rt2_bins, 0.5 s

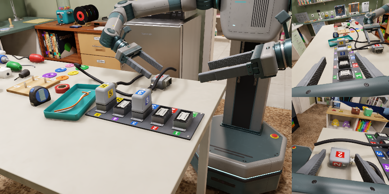R 541 -285 63, -1 88 -47, 100 2 0, 91. L 784 25 193, 8 -94 -34, -100 -9 0, 90. Camera 1422 220 436, -76 -48 -44, -51 86 -4

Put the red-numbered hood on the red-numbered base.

0 128 152 115 128 129 126 74 128 128 128 128 128 128 75
